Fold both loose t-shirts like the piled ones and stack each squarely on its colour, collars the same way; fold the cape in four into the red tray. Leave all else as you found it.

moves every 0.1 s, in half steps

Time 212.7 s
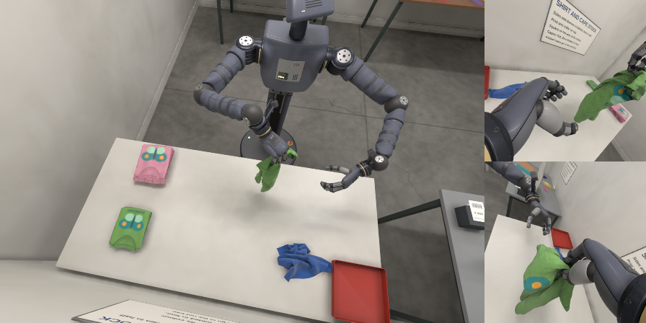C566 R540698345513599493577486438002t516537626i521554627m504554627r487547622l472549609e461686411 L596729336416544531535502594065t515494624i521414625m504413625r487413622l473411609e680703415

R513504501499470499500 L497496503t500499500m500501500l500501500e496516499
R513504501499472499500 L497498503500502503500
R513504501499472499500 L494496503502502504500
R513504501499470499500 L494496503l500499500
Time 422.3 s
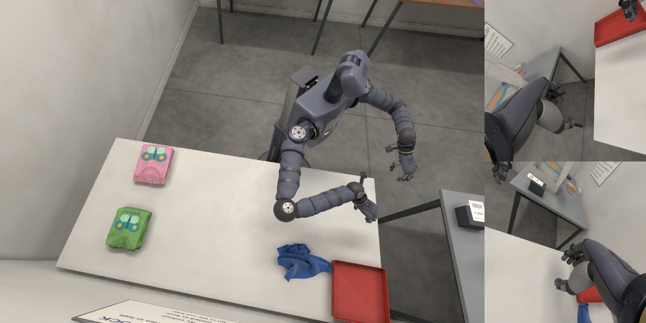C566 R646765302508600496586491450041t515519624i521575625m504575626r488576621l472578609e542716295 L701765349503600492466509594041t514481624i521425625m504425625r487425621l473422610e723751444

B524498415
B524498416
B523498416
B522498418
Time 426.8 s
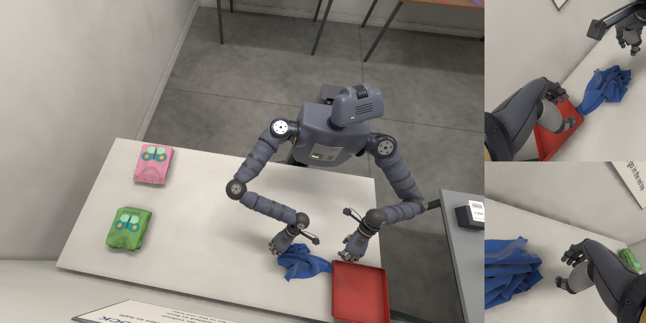C566 R551790265498600497432496427034t515522624i521571625m504572625r488572621l472574609e497733320 L618765263496600492547509588041t514481624i521425625m504425625r487425621l473422610e703751310

R510540495503530497500t500501500i500498500m500498500r500499500l500499500
R510542495503528497500t500503500m500499500l500499500
R511546494503528497500t500500501m500498501r500499500l500499500
R510548493501528496500t500503500m500499500
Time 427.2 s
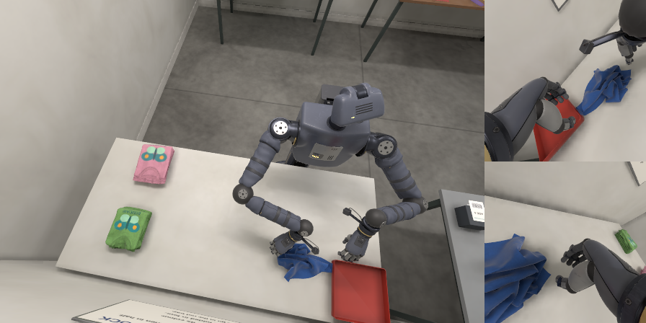C566 R554799263500600500417500444030t515525624i521570625m504571625r488571621l472573609e505739317 L618765263496600492547509588041t514481624i521425625m504425625r487425621l473422610e703750310

R510552495501528496500t499500500i500499500m500498500r500499500l500499500
R511554497503530497500
R511550497503528497500t500499500
R507530496501516499500e523514496
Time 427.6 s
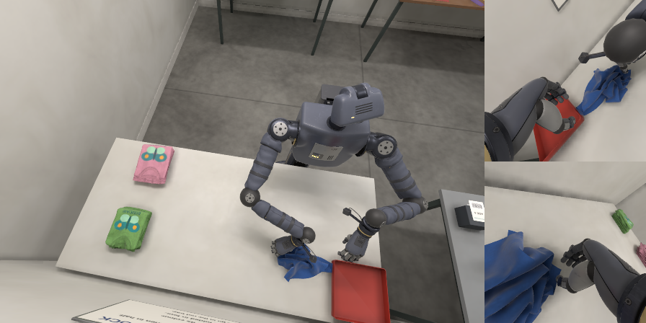C566 R556811263503600502407503463029t515525624i521569625m504569625r488570621l472572609e513747316 L618765263496600492547509588041t514481624i521425625m504425625r487425621l473422610e703750310

R501510499e506500497
hold
hold
hold
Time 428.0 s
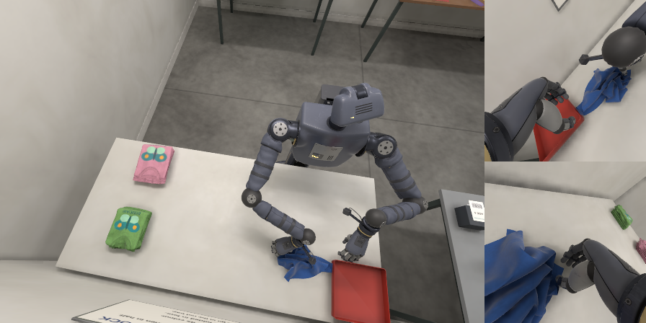C566 R556812262503600502406503465029t515525624i521569625m504569625r488570621l472572609e514747315 L618765263496600492547509588041t514481624i521425625m504425625r487425621l473422610e703751310

hold
R500500497
hold
R500500497
hold
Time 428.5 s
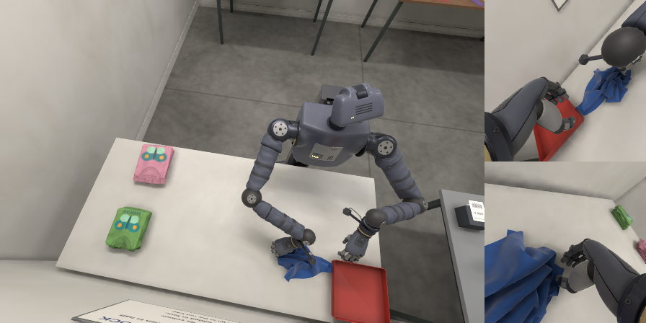C566 R556812262503600502406503465029t515525624i521569625m504569625r488570621l472572609e514747315 L618765263496600492547509588041t514481624i521425625m504425625r487425621l473422610e703751310

hold
hold
R499508501500500497500
R497516503501500496500
R497518503501500496500
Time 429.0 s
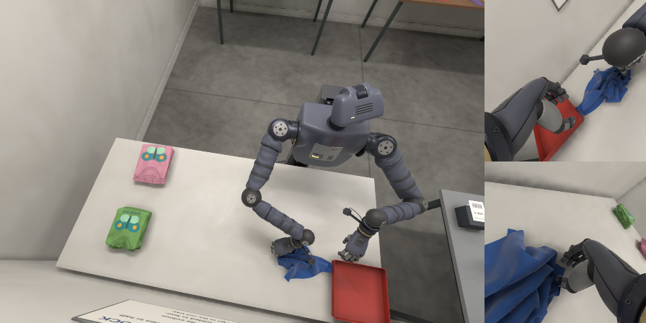C566 R556814262504600502407505465029t515525624i521569625m504569625r488570621l472572609e514748316 L618765263496600492547509588041t514481624i521425625m504425625r487425621l473422610e703751310

R497518503501500496500
R497518503501500496500
R499518501501500496500
hold
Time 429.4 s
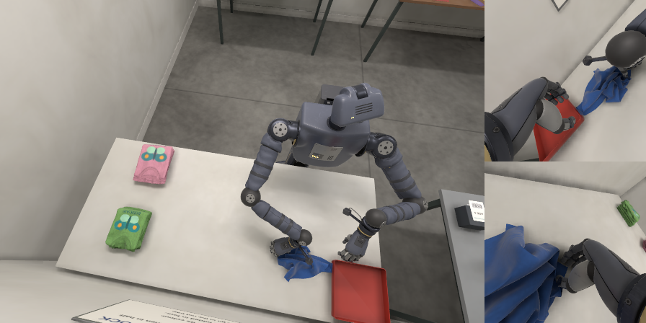C566 R556817262507600503407508465028t515525624i521568625m504569625r488570621l472572609e513749317 L618765263496600492547509588041t514481624i521425625m504425625r487425621l473422610e703751310

hold
R501506501
hold
Ri500501500
R503504503500500503500i500502501
R503504503499500507500
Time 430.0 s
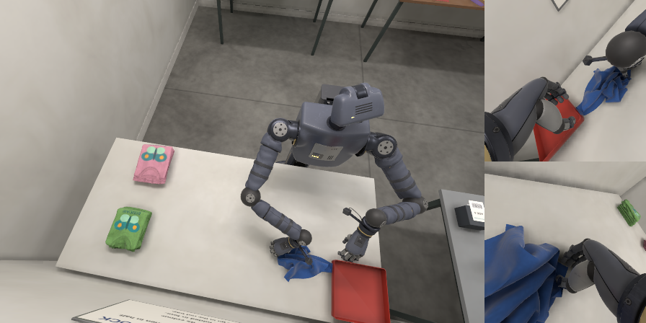C566 R556817262507600502407507465028t515525624i521568625m504569625r488570621l472572609e513750317 L618765263496600492547509588041t514481624i521425625m504425625r487425621l473422610e703751310

R503504503497500509500
R503504503496500510500
R501504501498500511500
R501504501499500510500
